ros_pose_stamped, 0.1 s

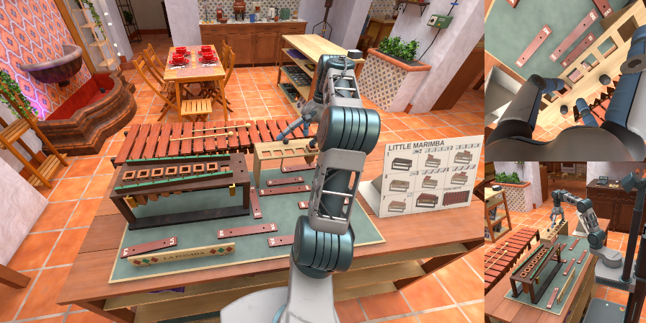R 604 -195 261, 0 0 -100, 100 0 0, 42, tips 0 -16 158, 126 0 136, 0 44 158, -126 0 136. Base. Head -8 43. Camera 22 151 723, 73 -10 -68, -14 -99 0
pose: {position: {x: 0.6038, y: -0.1946, z: 0.2615}, orientation: {x: -0.706, y: -0.708, z: 0.000, w: 0.001}}
gripper: {position: 0.0415}
thumb: {thumb_x: 0.0000, thumb_y: -0.0161, thumb_z: 0.1579}
index: {index_x: 0.1261, index_y: 0.0000, index_z: 0.1357}
middle: {middle_x: 0.0000, middle_y: 0.0445, middle_z: 0.1579}
ring: {ring_x: -0.1261, ring_y: 0.0000, ring_z: 0.1357}
base: {forward: 0.0000, left: 0.0000, turn_left: 0.000}
head: {pan: -0.138, tilt: 0.749}

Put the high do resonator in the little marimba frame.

pose: {position: {x: 0.6068, y: -0.2102, z: 0.2413}, orientation: {x: -0.706, y: -0.708, z: 0.000, w: -0.001}}
gripper: {position: 0.0414}
thumb: {thumb_x: 0.0000, thumb_y: -0.0160, thumb_z: 0.1579}
index: {index_x: 0.1262, index_y: 0.0000, index_z: 0.1357}
middle: {middle_x: 0.0000, middle_y: 0.0442, middle_z: 0.1580}
ring: {ring_x: -0.1262, ring_y: 0.0000, ring_z: 0.1357}
base: {forward: 0.0001, left: 0.0000, turn_left: 0.000}
